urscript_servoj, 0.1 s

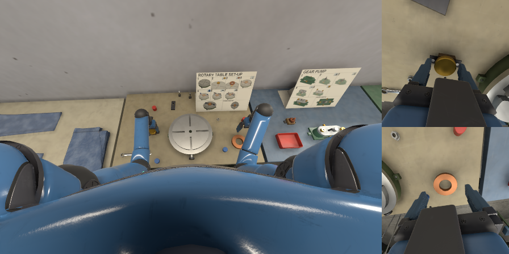R joints 26 3 107 0 -110 -26, 409 -374 147, 0 0 -100, 0 -100 0, 94. L joints 7 8 81 0 -89 -7, 480 264 36, 0 0 -100, 0 -100 0, 67. Torso joints 845. Base. Camera 91 -3 899, 42 -2 -91, -5 -100 0
servoj([0.4508, 0.0447, 1.8701, 0.0006, -1.9141, -0.4507]) # right
rq_move(0) # right
servoj([0.1196, 0.1375, 1.4058, -0.0008, -1.5456, -0.1182]) # left
rq_move(73) # left
set_torso([0.845])
set_base([0.000, 0.000, 0.0000])

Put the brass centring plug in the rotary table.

servoj([0.1196, 0.1385, 1.4042, -0.0008, -1.5446, -0.1182]) # left
rq_move(181) # left
